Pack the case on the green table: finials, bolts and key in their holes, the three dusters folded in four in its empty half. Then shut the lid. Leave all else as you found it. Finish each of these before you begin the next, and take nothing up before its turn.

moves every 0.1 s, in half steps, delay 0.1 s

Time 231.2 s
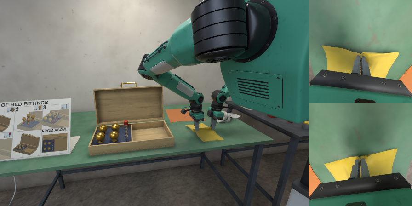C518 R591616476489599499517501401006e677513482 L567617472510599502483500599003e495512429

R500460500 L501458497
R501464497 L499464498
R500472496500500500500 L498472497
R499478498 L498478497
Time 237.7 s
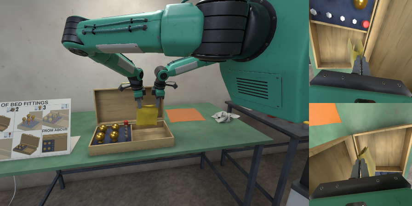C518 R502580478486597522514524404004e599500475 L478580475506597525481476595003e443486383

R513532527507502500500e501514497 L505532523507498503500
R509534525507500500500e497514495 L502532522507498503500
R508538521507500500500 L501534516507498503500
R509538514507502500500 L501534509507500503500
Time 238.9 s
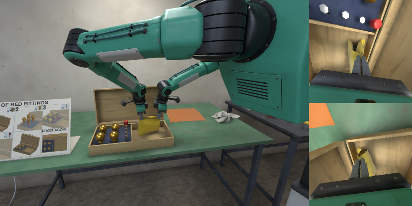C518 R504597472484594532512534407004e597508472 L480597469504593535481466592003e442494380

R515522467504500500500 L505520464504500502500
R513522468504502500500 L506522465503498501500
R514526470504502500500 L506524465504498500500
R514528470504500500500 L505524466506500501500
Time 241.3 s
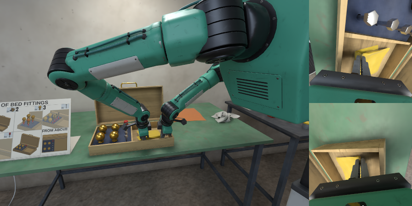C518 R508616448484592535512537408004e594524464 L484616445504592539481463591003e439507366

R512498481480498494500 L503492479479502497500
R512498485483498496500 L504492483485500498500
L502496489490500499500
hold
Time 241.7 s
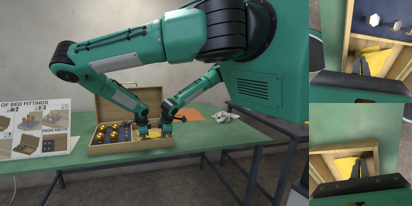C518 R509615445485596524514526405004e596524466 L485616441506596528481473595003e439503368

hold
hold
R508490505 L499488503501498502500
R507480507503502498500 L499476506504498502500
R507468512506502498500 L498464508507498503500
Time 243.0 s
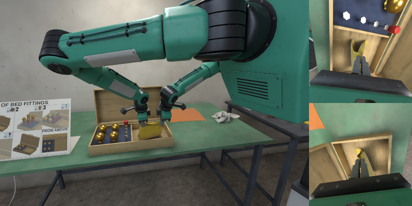C518 R507595455483590540512542410004e595509470 L483595452502590544480457588003e437497362

R500458552520504502500 L490454549519498504500
R500462557521504503500 L493458552522496505500
R499464558521502503500 L491464553522496505500
R499474558523502502500e492482498 L491472553522496505500
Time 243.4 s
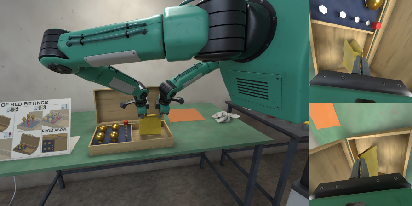C518 R505587465482583552509554417004e595504471 L481587462499583556480445581003e437497363

R498484553523502502500e487486494 L492482550519498504500
R501492542518504503500 L494490539517498504500
R503496531513502501500 L495494529514498503500
R507498519507502500500 L498496515
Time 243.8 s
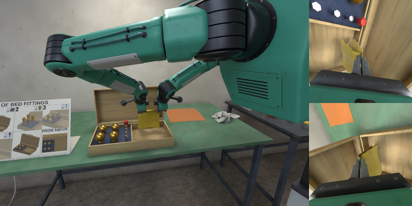C518 R503584475481575563506565424004e593502471 L479584471497575566481435574003e438501365

R508498509
hold
hold
hold
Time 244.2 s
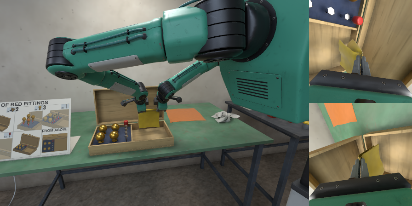C518 R503584476481574564506566425004e593502471 L479584473497574567481434572003e438501365

hold
hold
hold
hold
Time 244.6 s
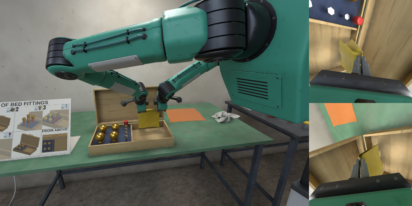C518 R503584476481574564506566425004e593502471 L479584473497574567481434572003e438501365

hold
hold
hold
hold
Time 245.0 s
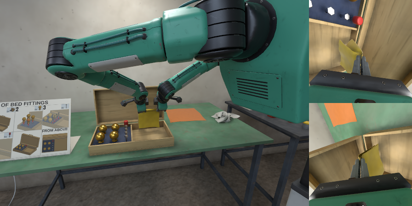C518 R503584476481574564506566425004e593502471 L479584473497574567481434572003e438501365

R506502506 L499500503501498502500
R507504512502500499500 L498502508
R506508517504500500500 L496506517503498501500
R505510523504502500500 L497508521504498502500
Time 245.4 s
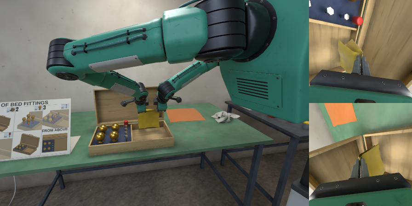C518 R503584478481574565506567426004e593502471 L479585474496574568481433572003e438502366

R504514526504502500500 L495512522504498502500
R504516526504502500500 L495512522504498502500
R506518513507502500500 L496514509506498501500
R511518498 L500514493506498501500
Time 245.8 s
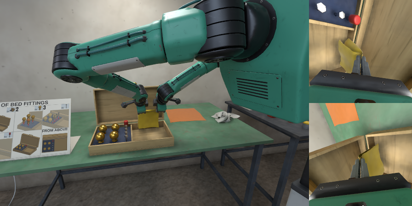C518 R502588482481572567505569428004e592505470 L478588479495572570481431570003e440506369

R512514481 L502514477
R515510474 L505508471
R515508472 L506504468
R515508472e494504494 L504504469
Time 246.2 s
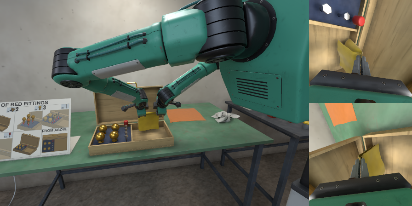C518 R503590478481571568505570429004e592507469 L479591475495570571481430569003e439508365

R514508470e490504492 L505506466
R512510471e493506493 L505508466498498501500
R512512471497500499500 L503510467496498500500
R513512473496500498500 L504512469496500500500
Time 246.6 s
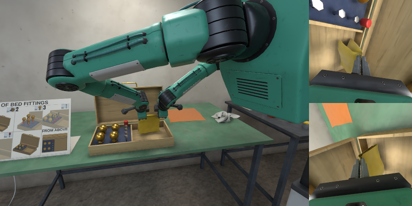C518 R504592471481571568505570429004e590508467 L480592468495571570481430569003e438509360

R515512474496502498500 L506512472496500500500
R514514477496502498500 L505510473496500500500
R513510483 L503506479
R511506488497500499500 L502504485498498501500
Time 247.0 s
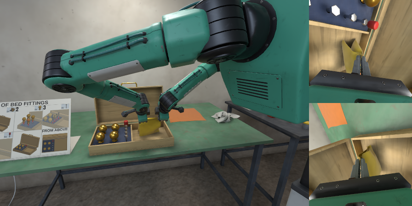C518 R505595466481573565506567426004e590510467 L481595463496573568481433571003e438510358

L502502492498498501500
R510502501
hold
R508500502 L499496498
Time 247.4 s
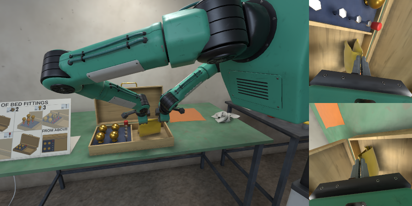C518 R505596465481574564506566425004e590511467 L481596461496574567481433572003e438510358

hold
hold
R509492499498502497500 L501490497497500499500e498484508
R508484497493500497500 L500482493492500498500
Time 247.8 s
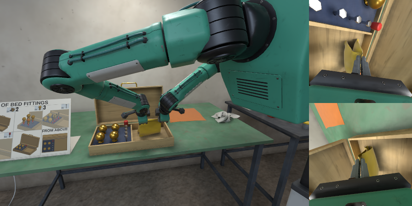C518 R505595464481575564506566425004e590510467 L481596461496574567481434572003e438509358

R507474493488500496500 L500470488487500499500
R507468489483500496500 L499464484483500499500
R506462484481500496500 L498458482479500497500
R507458481478500495500e511474514 L498456478476500496500
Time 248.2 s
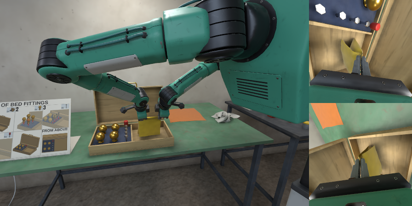C518 R505589462482581555508557418004e592507469 L481589458498581558480443580003e436500359

R508458476475498494500 L500454474475502497500
R508460471475498494500 L501456468475502497500
R511464465475498494500 L504460462473502495500
R513468461475498494500 L507466455473502495500
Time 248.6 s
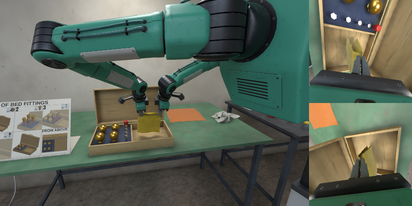C518 R505581456483590540511542410004e595503472 L481581452502590543480458589003e435491358

R514476455475498494500e509498506 L508472450473502495500e498468494
R514480451475500494500 L510478449476502496500e499474491
R516484450478500495500 L512480448476502496500e498478489
R516486447478498495500 L512482445476502496500
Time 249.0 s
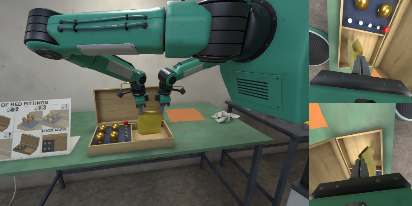C518 R507577446486596524513526404004e597502473 L482577442506596527481474595003e435486355

R516488447478498495500 L512484445477502498500
R516494447478498495500 L511492443477502498500
R516500447478498495500 L512498445477502498500
R516508447478498495500 L511506446479502497500
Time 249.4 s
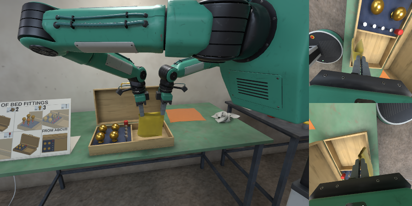C518 R509575435488599509516511402004e597506473 L484575431508599512482489598003e435484352

R514520455482498497500 L511518453482502497500
R513532464486498497500 L509530461485500498500
R510542482 L506538480490500499500e501510516
R507546500496500498500 L502542496e504508528
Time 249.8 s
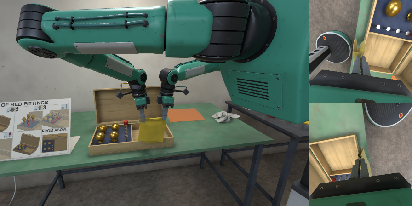C518 R510581427490600499517501401004e597512471 L485581424510599502482500598003e435486352

R505542518496500498500 L499538517
R504534533 L498530530496500500500
R502524541497500499500 L497520540
R501518547497500499500 L494514544496500500500
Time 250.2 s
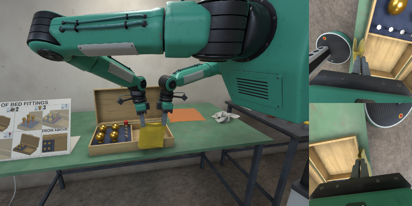C518 R509588433491600497517499401004e599516471 L485588429511599500482502598003e436488361

R499514548494500499500 L494512544
R499514548e507504503 L494512544496500500500
R501516547496500498500e504502502 L493512545496502500500
R501518547496498498500 L494514546496502500500
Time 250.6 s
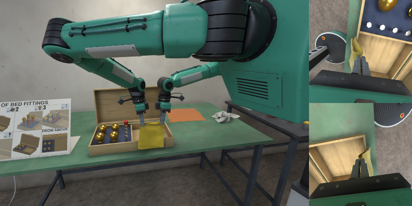C518 R507591442491599494517496402004e600516472 L483591439511599497483505598003e438490370

R501520547494498499500 L494516544496500500500
R503522546494500499500 L495518541496500500500e518514548
R502522541496500498500 L496518538496500500500e519514545
R504520536496500498500 L495516534496500500500e519510545
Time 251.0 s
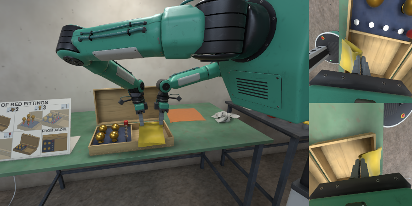C518 R506595451491599490517492402004e601519471 L482596447512599494483508598003e442493379

R504516528 L494512525
R507512522 L497508518498500501500
R507504515499500498500
L501500502
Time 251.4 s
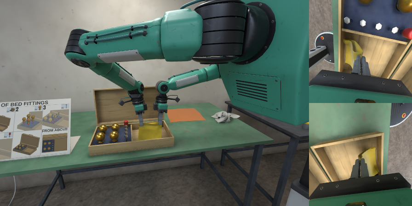C518 R505598455491599488517490402004e601521471 L481598452512599492484510598003e444494383

hold
hold
hold
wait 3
R509502506e496496493 L499500503498500501500e509498514
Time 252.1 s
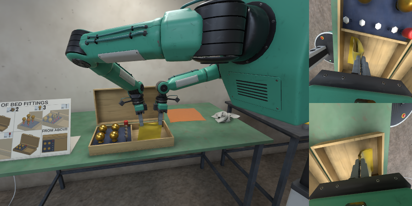C518 R505598455491599488517490402004e601521471 L481598452512599492484510598003e444494383

R507506512 L498504508
R507512519499500498500 L498510515498500501500
R506520525498500497500 L498516520
R505522530496500498500 L495516527496500500500
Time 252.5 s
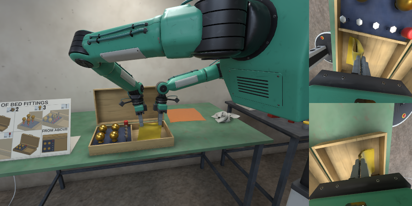C518 R505600458492599487517489402004e600522469 L480601455513599491484511598003e446495387

R505524530496498498500 L495518529
R506524532 L495520527496502500500
R506524532499500498500 L495522527
R505526530499500498500 L495522527498500501500
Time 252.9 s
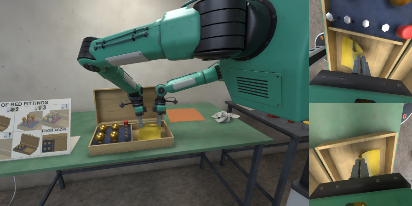C518 R504605464492599485518486403004e598524467 L479606461513598488485514598003e450500393

R507528529498500497500 L495524527
R507528529 L494524525497500502500
R507530526499500498500 L497526521e528524532
R508530523 L496526519e526522531
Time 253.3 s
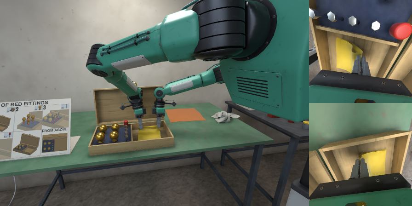C518 R503611469492598483518485403004e595527463 L478611466513598486485516598003e454505398

R507528519 L497524514
R510520515 L496518509
R509516511 L497512507
L498506504
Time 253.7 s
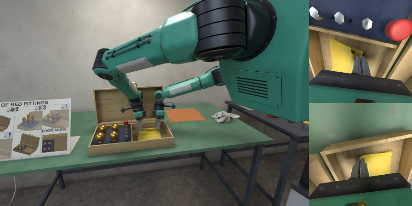C518 R502616472492598483518485403004e593529460 L478616469513598486485516598003e457508401

hold
L499498498
R511502502
hold
R511502502501500497516 L499496498501500502517
hold
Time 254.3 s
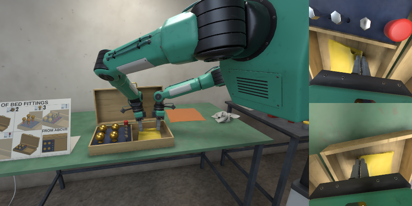C518 R502616472492598483518485403004e592530460 L478617469513598486485516598003e457509401

hold
hold
hold
hold
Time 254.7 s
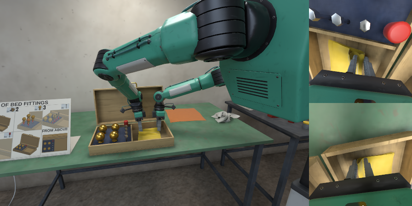C518 R503617473493598483518485403020e592530460 L477616469513598487485515598020e457508401

L503498498
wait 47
R504496500 L504496500
R507496500 L506496501
hold
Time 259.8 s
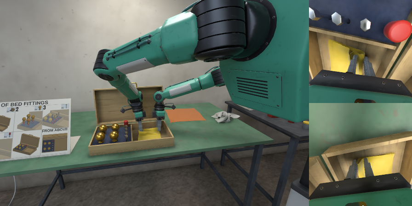C518 R503616473493598483518485403020e593530460 L478616469513598487485515598020e457508401

hold
hold
R502486499503500501500 L502488499
R502474499 L502476499503500501500
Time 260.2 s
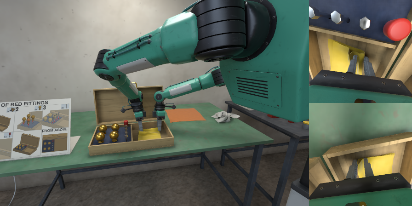C518 R503616473493598484518485403020e593529461 L478616469513598487485515598020e457508401

R503462498506500501500e509476518 L503460498506500501500
R505452492508500502500 L505450492508498502500
R505442485511500502500 L505442485511498502500
R506440475509500504500 L505440478511500502500e471458469
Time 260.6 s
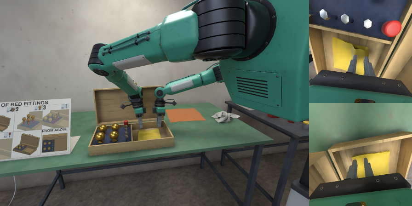C518 R504607472492599489518491402020e597524467 L478607468512599492484509598020e452501396

R506440472508502502500 L506438472508500502500e474458469
R506440472507502500500 L508438471507500500500e475460464
R506440472506500501500 L507440470506500501500e478462464
R507440470506500501500 L505442471506498501500
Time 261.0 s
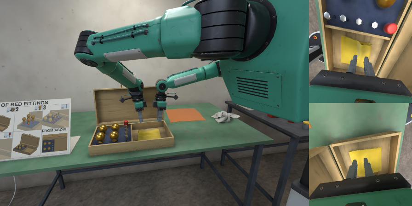C518 R505594466491599495517497402020e601516472 L479594462511599498484503599020e446492388

R508446471 L506446472
R506450475503500501500 L507450477503500501500
R504460481503500501500 L506462480503500501500
R503472486e498480504 L505472485503500501500
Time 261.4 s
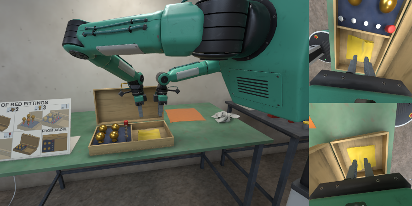C518 R506585461491600498517500402020e602511474 L480585458510599501483500599020e442486381

R504484491 L504484491
hold
hold
hold
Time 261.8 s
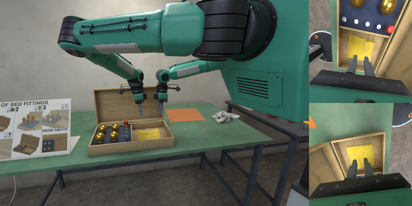C518 R506583460491600498517500402020e602509475 L480583457510599502483500599020e442486379

R519498504500504500521 L516496499500498500520
R539496509500508500500 L528496499500494500500
R562494515500512500500 L543494501501492502500
R579494521500514500500 L556494502499490503500e514492529
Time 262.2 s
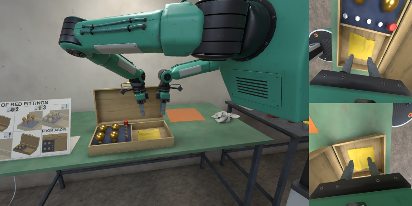C518 R512583462491600499512500401041e609509478 L484583457510599502480500598040e442486381

R594494526500518500500 L566492503499486503500e517490539
R601494526499520498500 L572494502499484503500e520494539
R605492528501520497500 L574494501501484502500e521498541
R605496528501520497500 L575496500498484501500e525502543
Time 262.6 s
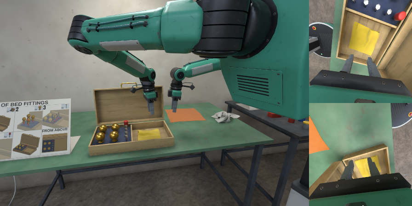C518 R532582468492600500499500400041e627507484 L498582457508600503469500595040e446484389

R601490536499524498500 L576490504500480500500e531496549
R601498540499526498500e594496514 L580498504498476501500
R592492553499530498500 L583492507499472503500e537504555
R585494555499532498500 L583494507499470503500e540510555
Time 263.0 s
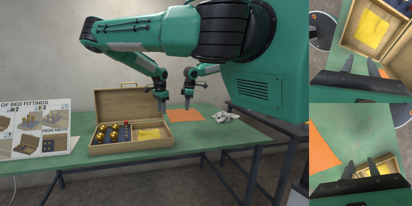C518 R552580478493600502480500402041e647505487 L514580459506600503454500589040e453482399

R569500553498532497500 L574500505498468501500e539510551
R555496557500532496500 L566496508498468501500
R542496559501530497500 L562496508500468500500
R536498557499530498500 L559500508500466500500
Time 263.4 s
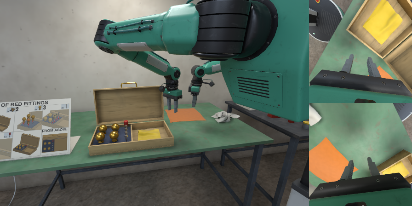C518 R564580490495600502458500409041e658504487 L529580460504600503435500576040e460484408

R531496556499530498500 L556498507498466501500
R531498556499530498500 L554498506498468501500
R531498556499530498500 L555498508500468500500e540502536
R534498557499530498500 L556498507500466500500e541506535
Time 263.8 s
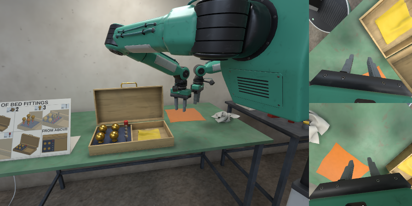C518 R571580502497600501440499420041e663504487 L540580462503600503418501558040e468485416

R529496557502530499500e507496500 L556498507498466501500e544508536
R525498555502532499500 L555500508498466501500
R516494556500532500500 L552496512498468501500
R511500552499532498500 L550500511500468500500
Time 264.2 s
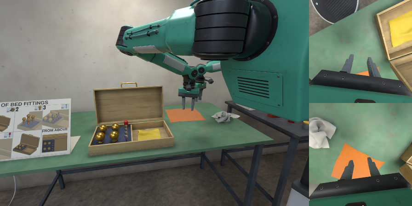C518 R576580514498600502423499436041e665503487 L551580465501600502407500536040e477487423

R502498551499532498500 L547498515500470500500
R493498549499534498500 L543498515500472500500
R486496545502534499500 L538498516500472500500
R477496543502534499500 L535498518500474500500e536506520
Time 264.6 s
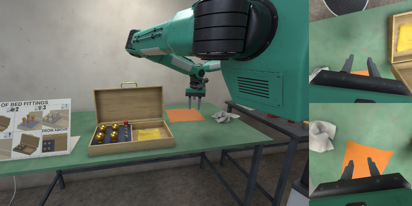C518 R575580525500600501410500456041e659505487 L561580468500600501401500516040e485489428

R472496541500532500500 L533498519500476500500e539504520
R468498539500532500500 L532498520500476500500
R469498534502530499500 L528498518499478498500
R470496531502528499500e444498498 L525498517499480498500
